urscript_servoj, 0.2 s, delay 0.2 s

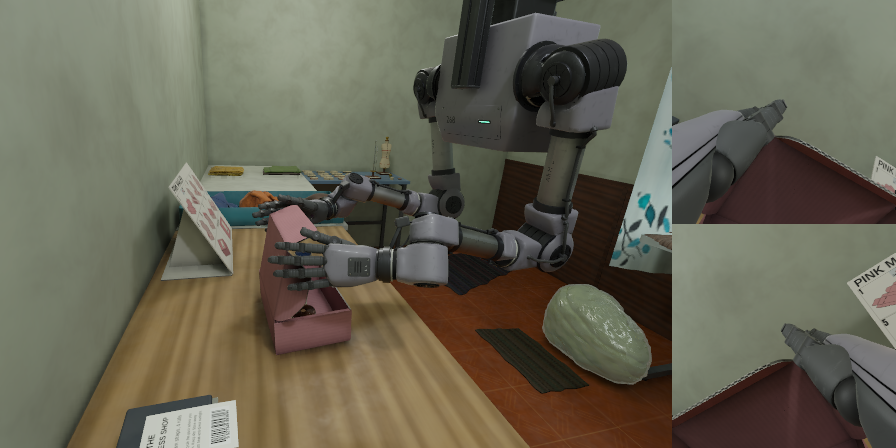R joints -15 -9 120 53 -41 12, 469 -79 981, 38 88 -28, 92 -33 20, 30, tips 56 104 75, 30 143 97, 5 154 102, -20 144 99, -44 121 87. L joints -14 -6 120 54 -40 14, 469 88 981, 37 -89 -28, -93 -32 -19, 30, tips 56 -104 75, 30 -144 97, 5 -153 102, -20 -143 100, -44 -122 86. Torso joints 677. Base. Camera 649 722 1256, -32 -90 -31, -95 31 6
servoj([-0.2540, -0.1495, 2.0945, 0.9187, -0.7108, 0.2174]) # right
rq_move(176) # right
set_thumb([0.056, 0.104, 0.075]) # right
set_index([0.030, 0.143, 0.097]) # right
set_middle([0.005, 0.154, 0.102]) # right
set_ring([-0.020, 0.144, 0.099]) # right
set_little([-0.044, 0.121, 0.087]) # right
servoj([-0.2523, -0.1056, 2.0943, 0.9457, -0.7012, 0.2451]) # left
rq_move(176) # left
set_thumb([0.056, -0.104, 0.075]) # left
set_index([0.030, -0.144, 0.097]) # left
set_middle([0.005, -0.153, 0.102]) # left
set_ring([-0.020, -0.143, 0.100]) # left
set_little([-0.044, -0.122, 0.086]) # left
set_torso([0.677])
set_base([0.000, 0.000, 0.0000])

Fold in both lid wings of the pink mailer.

servoj([-0.2431, -0.1607, 2.1305, 0.8732, -0.8033, 0.6018]) # right
set_index([0.031, 0.143, 0.097]) # right
set_little([-0.044, 0.120, 0.087]) # right
servoj([-0.2419, -0.1142, 2.1299, 0.8977, -0.7916, 0.6312]) # left
set_thumb([0.057, -0.103, 0.075]) # left
set_ring([-0.020, -0.143, 0.101]) # left
set_little([-0.044, -0.121, 0.086]) # left
